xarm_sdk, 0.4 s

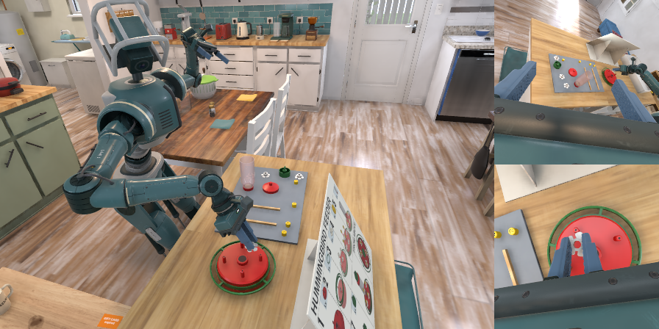R 478 -495 101, 49 -15 -86, -28 -96 0, 16. L 293 244 439, 71 -59 -38, -49 -80 34, 110. Base. Camera 542 -1076 718, -9 84 -53, 100 8 -4
right.set_servo_cartesian([478.3, -495.5, 100.8, 179.9, -30.6, -16.3])
right.set_gripper_position(127)
left.set_servo_cartesian([292.9, 243.8, 439.5, 138.3, -59.0, 6.1])
left.set_gripper_position(850)
base.move(0.0, 0.0, 0.0)

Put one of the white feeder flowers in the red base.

right.set_servo_cartesian([497.8, -499.6, 94.3, 179.7, -30.6, -16.3])
right.set_gripper_position(0)
left.set_servo_cartesian([293.2, 244.0, 439.3, 138.3, -59.0, 6.1])
